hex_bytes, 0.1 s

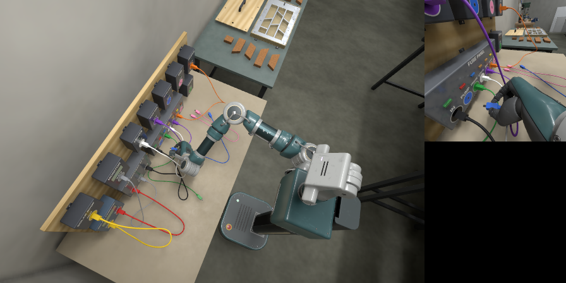R -107 1099 425, -59 78 23, 37 0 93, 1, tips 14 35 124, 16 57 125, 7 45 63, -10 42 56, -22 42 51. Base. Camera 1211, 8 91 40, 100 -9 0

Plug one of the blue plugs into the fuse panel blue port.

84681A8937FB81A80BFFF800800800800800800800800800800800800800800800800800800
